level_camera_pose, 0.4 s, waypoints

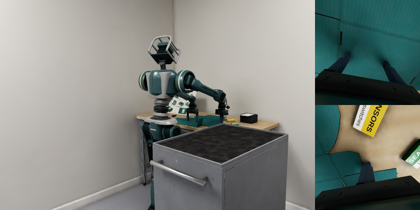R 585 521 2322, 0 100 1, 71 0 -70, 0. L 326 519 2429, 0 100 0, 72 0 -70, 96. Base. Camera 533, 0 14 99, 100 3 0
R646630830500600501571500430000 L581630857500600500572500430096 B500500500

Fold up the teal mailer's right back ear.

R645630832500600500571500430000 L581634857500600500572500430096
